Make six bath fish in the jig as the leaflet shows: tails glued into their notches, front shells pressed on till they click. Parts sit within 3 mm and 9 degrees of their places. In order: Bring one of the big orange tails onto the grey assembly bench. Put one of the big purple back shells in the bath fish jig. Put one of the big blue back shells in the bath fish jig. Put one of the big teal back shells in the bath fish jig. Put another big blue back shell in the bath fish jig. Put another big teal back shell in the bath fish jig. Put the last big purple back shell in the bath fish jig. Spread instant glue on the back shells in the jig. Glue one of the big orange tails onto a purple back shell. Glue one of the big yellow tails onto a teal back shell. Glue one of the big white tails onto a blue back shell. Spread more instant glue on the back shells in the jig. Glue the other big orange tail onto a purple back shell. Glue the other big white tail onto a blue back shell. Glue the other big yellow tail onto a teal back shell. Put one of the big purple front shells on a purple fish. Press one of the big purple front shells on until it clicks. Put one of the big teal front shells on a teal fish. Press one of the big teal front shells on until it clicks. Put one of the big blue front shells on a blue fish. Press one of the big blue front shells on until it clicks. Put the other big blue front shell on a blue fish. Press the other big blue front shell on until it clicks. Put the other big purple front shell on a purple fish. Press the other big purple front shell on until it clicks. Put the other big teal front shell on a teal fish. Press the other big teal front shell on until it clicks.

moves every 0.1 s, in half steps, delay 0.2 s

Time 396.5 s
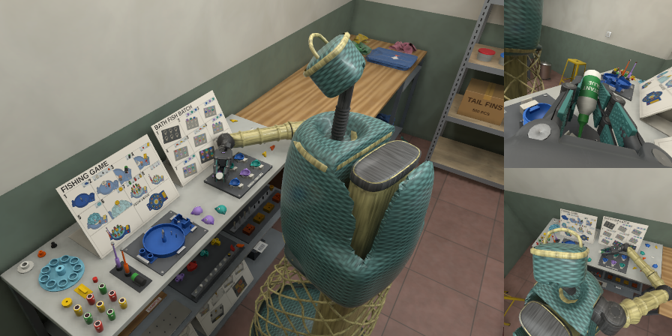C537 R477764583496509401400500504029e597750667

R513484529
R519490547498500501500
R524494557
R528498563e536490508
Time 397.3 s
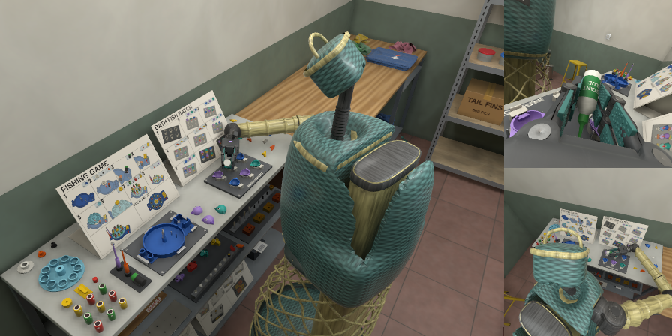C537 R486760602495509400400500505029e607746670

R510502526
R505502511
hold
hold
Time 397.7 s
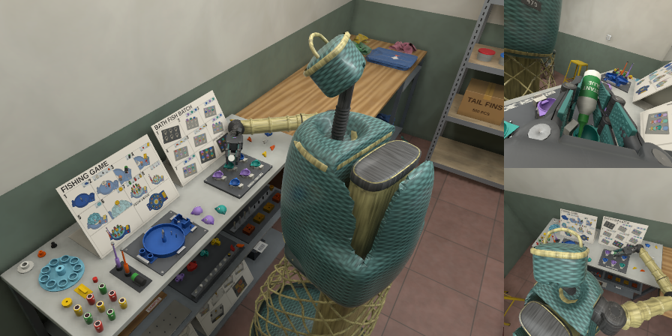C537 R489760610495508400400500505029e612744671

hold
R498500473
R499500448
R499502450e499510496
R499506469e500514494
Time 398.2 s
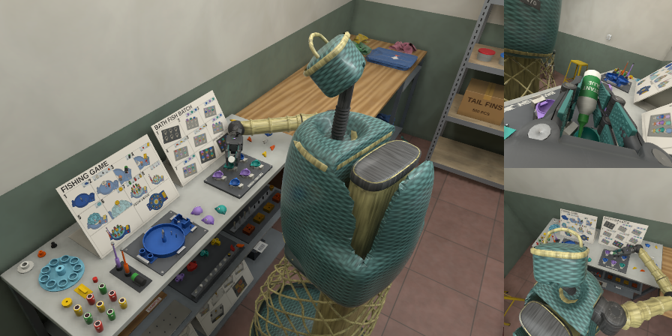C537 R489761607496508400400500504029e612744671

R500512485
R499516496
R499514498
R499508498
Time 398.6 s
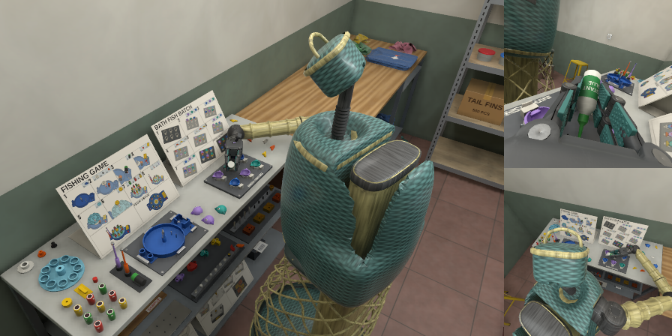C537 R489762601496508400400500504029e611746670

R500504500
hold
hold
hold
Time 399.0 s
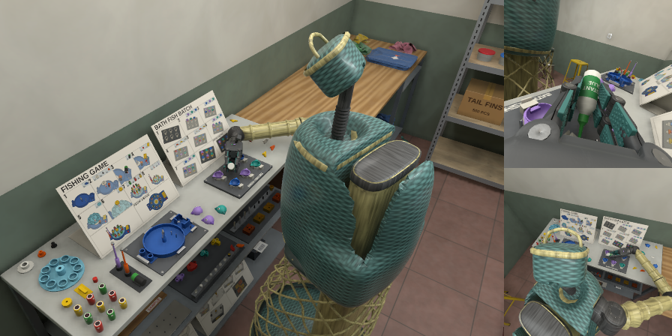C537 R489764601496509400400500504029e611747670

R500490500
R501480502
R506478513
R513482527e518492505
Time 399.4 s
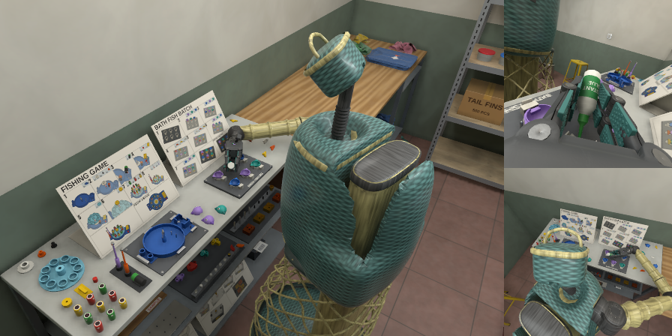C537 R489763601496508400400500504029e611746670

R519490547e524494503
R525494559e528490504
R528496564e529484506
R528500564500500500500e526486504
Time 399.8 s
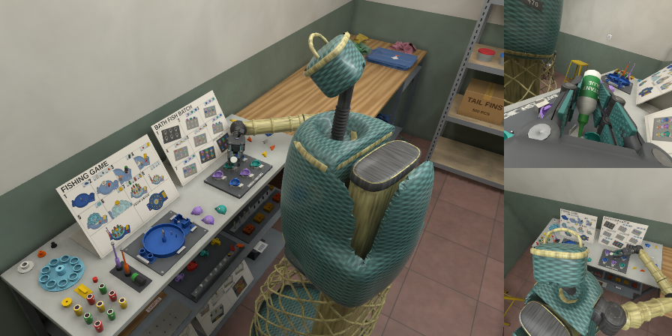C537 R492760609495509400400500505029e614744671

R528504563e524490503
R525506555e520492502
R517504543e513494502
R511502528e506496500
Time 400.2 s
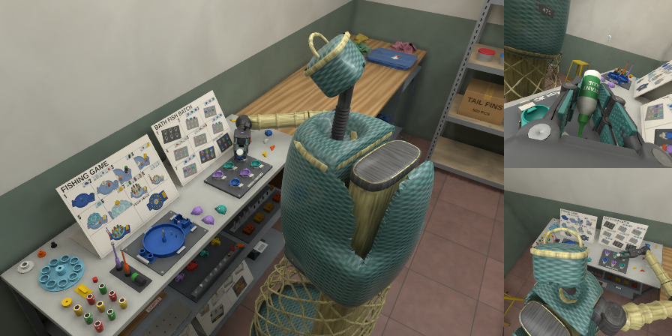C537 R499760623495509401400500505029e621741672

R505500511
hold
hold
hold
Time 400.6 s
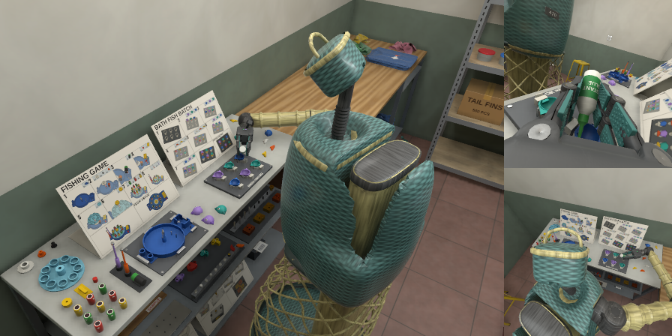C537 R501761628495508400400500505029e623740672

R498500473
R495500449
R495502451
R498506467
R500512485e501512496
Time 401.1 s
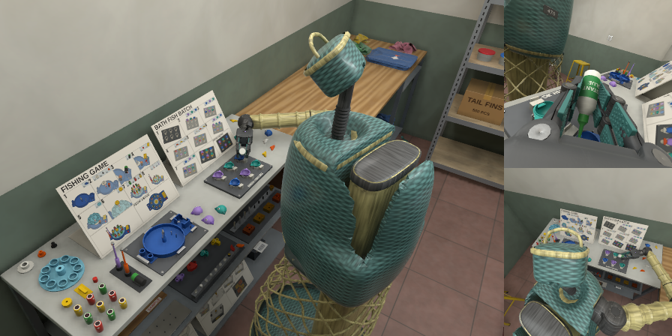C537 R501761623495508400400500505029e623740672

R499516496e501514496
R499514498
R499510498
hold
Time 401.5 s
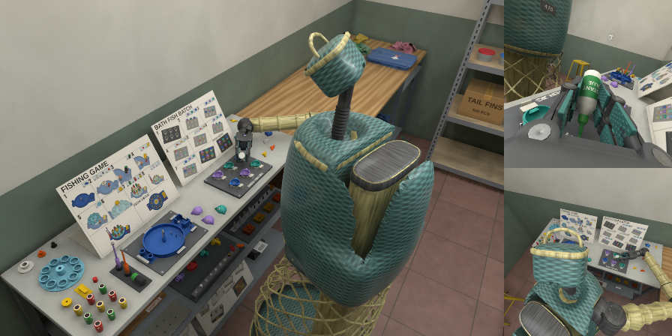C537 R500763619495508400400500505029e623742672

hold
R500488500
R499478496502500499500
R493474477508500500500
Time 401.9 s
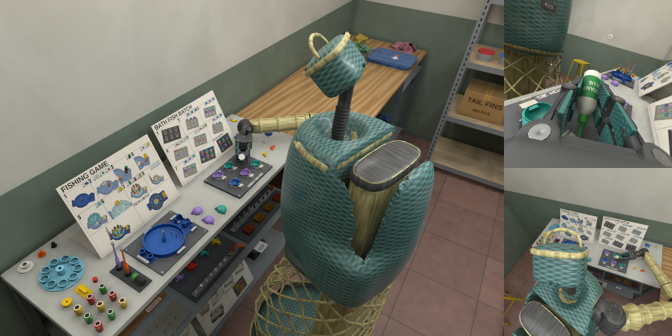C537 R500764619495509400400500505029e623743671

R484476455516500499500e488480508
R477480440531500499500e479466513
R474488431546498498500e468450518
R474494431552500499500e460440519
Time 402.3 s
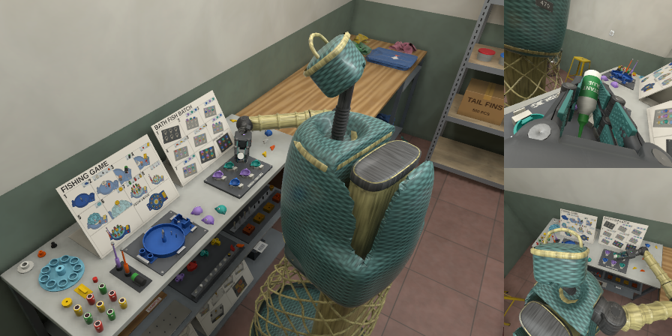C537 R499759614495515401400500505029e621739673

R478498436554500498500e453438517
R480500441554498498500
R478500444554496498500
R479500446552492500500e416424507
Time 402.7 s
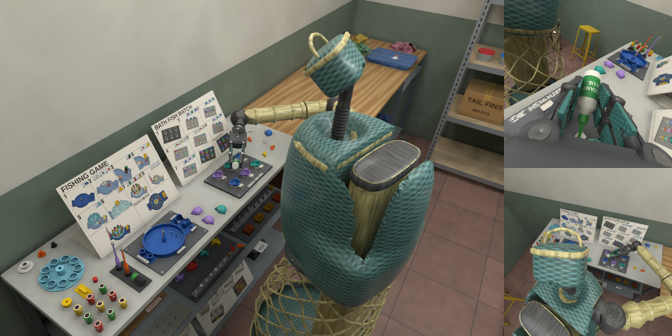C537 R493758599497550413400500504029e613727677

R481500447552486500500e406430500
R483500451551480503500e395428491
R483498453549474504500e390428484
R483498453546470507500e392432477
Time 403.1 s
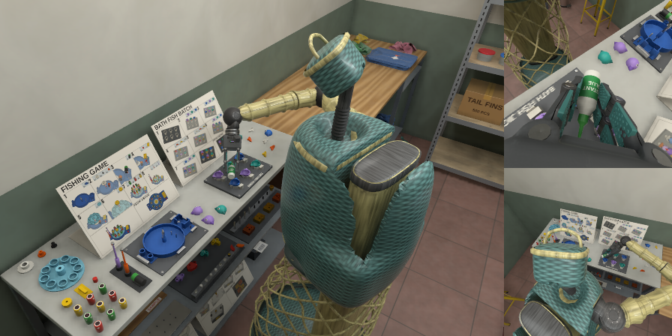C537 R489759586502580440400500497029e594711678

R482500455545466509500e390434469
R483500459543462512500e396438463
R483498459542460514500e403440459
R480498462541460519500e411446456
